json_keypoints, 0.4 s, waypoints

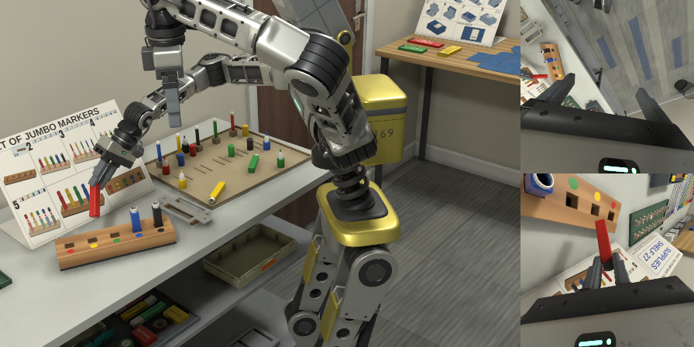R 622 -161 158, 60 31 -73, 51 55 66, 20. L 390 259 517, 0 0 -100, 0 100 0, 110. Base. Camera 364 1323 935, -10 -88 -47, -99 14 -4
{"right": {"points": [550.0, -199.1, 246.1, 612.1, -172.5, 144.9, 632.6, -150.2, 171.4]}, "left": {"points": [389.5, 259.3, 636.6, 389.5, 324.3, 516.6, 389.7, 194.3, 516.6]}, "base": [0.0, 0.0, 0.000]}

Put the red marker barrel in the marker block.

{"right": {"points": [579.6, -142.6, 257.7, 651.8, -123.1, 163.4, 655.5, -105.3, 172.0]}, "left": {"points": [389.2, 259.4, 636.5, 389.3, 324.4, 516.5, 389.4, 194.4, 516.5]}}
